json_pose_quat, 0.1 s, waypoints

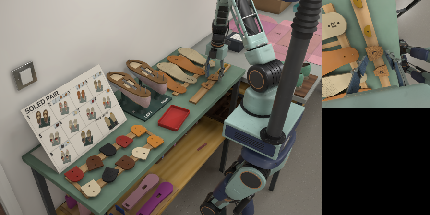R 383 -284 38, 1 0 -100, -100 -3 -1, 63. Base. Camera -279 1070 1006, 47 -63 -62, -80 -60 0
{"arm": {"position": [0.383, -0.284, 0.038], "rotation": [0.002, -0.719, 0.695, -0.002], "gripper": 0.063}, "base": [0.000, 0.000, 0.000]}

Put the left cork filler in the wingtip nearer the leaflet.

{"arm": {"position": [0.384, -0.283, 0.035], "rotation": [-0.001, -0.722, 0.692, 0.001], "gripper": 0.050}}
